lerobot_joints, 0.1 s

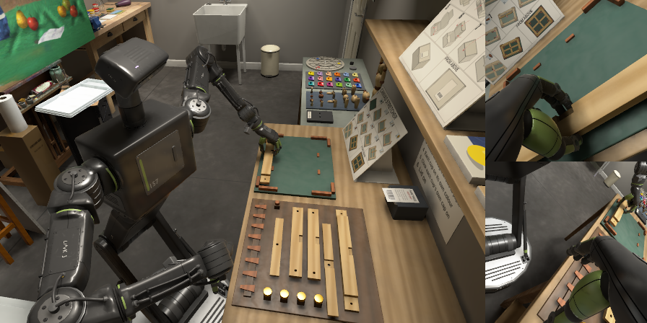R joints 82 45 -90 109 118 -72 -71, 345 -98 155, 0 1 -100, -62 78 0, 96, tips 15 -12 123, 21 106 124, 4 106 125, -13 107 122, -28 104 102. L joints 63 130 -117 115 22 -5 69, 139 580 57, 0 1 -100, -91 -41 -1, 35, tips 15 -20 124, 24 -70 125, 6 -70 125, -10 -43 56, -22 -42 51. Torso joints 442. Base. Camera 707 -465 926, -45 65 -61, 83 55 -3
{"right_j1.pos": 82.1, "right_j2.pos": 44.6, "right_j3.pos": -89.7, "right_j4.pos": 108.8, "right_j5.pos": 117.8, "right_j6.pos": -72.0, "right_j7.pos": -71.0, "right_grip.pos": 100, "right_thumb_x.pos": 15.0, "right_thumb_y.pos": -12.1, "right_thumb_z.pos": 123.1, "right_index_x.pos": 21.1, "right_index_y.pos": 105.7, "right_index_z.pos": 124.2, "right_middle_x.pos": 4.0, "right_middle_y.pos": 106.3, "right_middle_z.pos": 125.3, "right_ring_x.pos": -12.5, "right_ring_y.pos": 106.7, "right_ring_z.pos": 121.6, "right_little_x.pos": -28.1, "right_little_y.pos": 104.4, "right_little_z.pos": 102.2, "left_j1.pos": 63.0, "left_j2.pos": 130.2, "left_j3.pos": -117.1, "left_j4.pos": 115.5, "left_j5.pos": 21.8, "left_j6.pos": -5.0, "left_j7.pos": 69.0, "left_grip.pos": 36, "left_thumb_x.pos": 15.3, "left_thumb_y.pos": -20.2, "left_thumb_z.pos": 124.4, "left_index_x.pos": 23.6, "left_index_y.pos": -70.1, "left_index_z.pos": 125.2, "left_middle_x.pos": 6.2, "left_middle_y.pos": -70.0, "left_middle_z.pos": 125.4, "left_ring_x.pos": -10.0, "left_ring_y.pos": -43.0, "left_ring_z.pos": 55.8, "left_little_x.pos": -21.8, "left_little_y.pos": -41.5, "left_little_z.pos": 50.7, "t1.pos": 442.4, "forward.pos": 0.0, "left.pos": 0.0, "turn_left.pos": 0.0}

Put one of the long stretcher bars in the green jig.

{"right_j1.pos": 82.1, "right_j2.pos": 44.6, "right_j3.pos": -89.7, "right_j4.pos": 108.8, "right_j5.pos": 117.8, "right_j6.pos": -72.0, "right_j7.pos": -71.0, "right_grip.pos": 100, "right_thumb_x.pos": 14.9, "right_thumb_y.pos": -12.0, "right_thumb_z.pos": 123.1, "right_index_x.pos": 21.1, "right_index_y.pos": 105.6, "right_index_z.pos": 124.3, "right_middle_x.pos": 3.9, "right_middle_y.pos": 106.3, "right_middle_z.pos": 125.3, "right_ring_x.pos": -12.6, "right_ring_y.pos": 106.7, "right_ring_z.pos": 121.6, "right_little_x.pos": -28.2, "right_little_y.pos": 104.3, "right_little_z.pos": 102.2, "left_j1.pos": 65.1, "left_j2.pos": 129.5, "left_j3.pos": -119.0, "left_j4.pos": 114.6, "left_j5.pos": 21.2, "left_j6.pos": -5.4, "left_j7.pos": 68.6, "left_grip.pos": 21, "left_thumb_x.pos": 16.8, "left_thumb_y.pos": -39.3, "left_thumb_z.pos": 120.4, "left_index_x.pos": 22.8, "left_index_y.pos": -62.0, "left_index_z.pos": 123.3, "left_middle_x.pos": 6.3, "left_middle_y.pos": -59.5, "left_middle_z.pos": 121.6, "left_ring_x.pos": -10.4, "left_ring_y.pos": -42.6, "left_ring_z.pos": 55.9, "left_little_x.pos": -21.4, "left_little_y.pos": -41.4, "left_little_z.pos": 50.8, "t1.pos": 442.4, "forward.pos": 0.0, "left.pos": 0.0, "turn_left.pos": 0.0}
